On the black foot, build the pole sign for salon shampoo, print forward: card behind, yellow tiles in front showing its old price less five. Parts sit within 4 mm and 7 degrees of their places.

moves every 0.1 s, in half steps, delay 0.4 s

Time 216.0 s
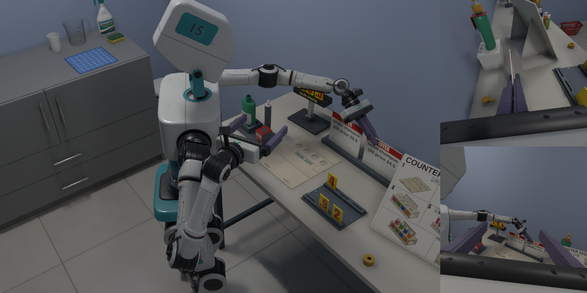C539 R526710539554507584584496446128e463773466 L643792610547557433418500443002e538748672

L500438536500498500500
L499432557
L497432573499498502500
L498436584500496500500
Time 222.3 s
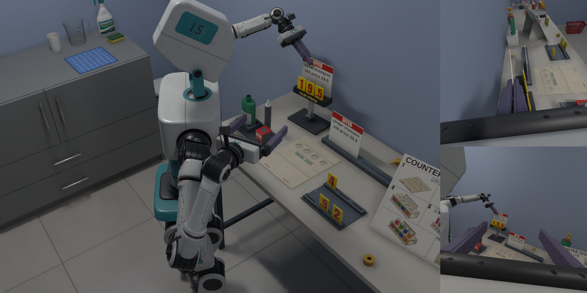C539 R526710539554507584584496446128e463773466 L590755709554557438424502435002e483735731

L500500500502500501534
hold
hold
hold
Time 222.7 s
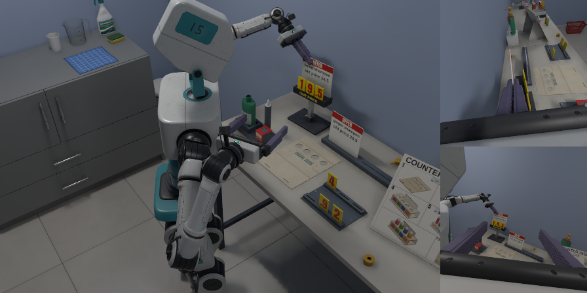C539 R526710539554507584584496446128e463773466 L590755709554557438424502435002e483735731

hold
hold
hold
hold
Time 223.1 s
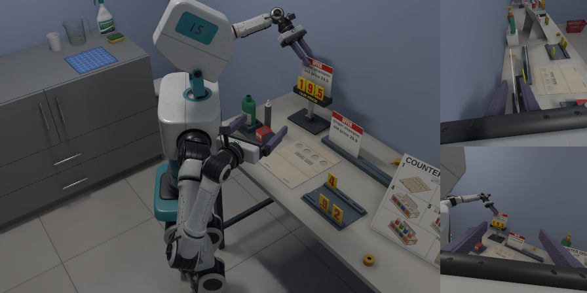C539 R526710539554507584584496446128e463773466 L590755709554558439424502435036e483735730

hold
hold
hold
hold
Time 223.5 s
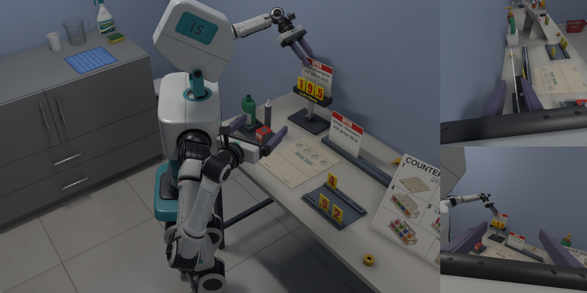C539 R526710539554507584584496446128e463773466 L590755709554558439424502435036e483735730

hold
hold
hold
L500492500
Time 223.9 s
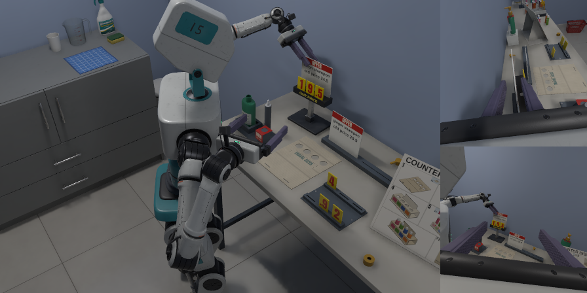C539 R526710539554507584584496446128e463773466 L590755709554558439424502435036e483735730

L500482500e499488497
L500468500
L498456499
L490452492
